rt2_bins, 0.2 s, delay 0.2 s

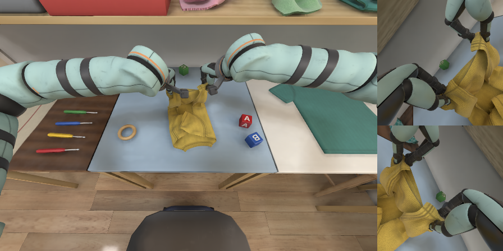R 594 -63 143, 18 1 -98, 86 49 16, 0, tips 13 31 105, 18 43 106, 5 43 106. L 570 60 143, 19 0 -98, -98 12 -18, 0, tips 12 -32 105, 19 -42 105, 3 -41 106. Base. Head 0 40. Camera 229 0 449, 54 0 -84, 0 -100 0

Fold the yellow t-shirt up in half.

0 129 128 127 128 128 128 255 128 128 128 128 128 128 128 128 128 128 128 128 128 128 128 255 128 128 128 128 128 128 128 128 128 115 125 128 128 128
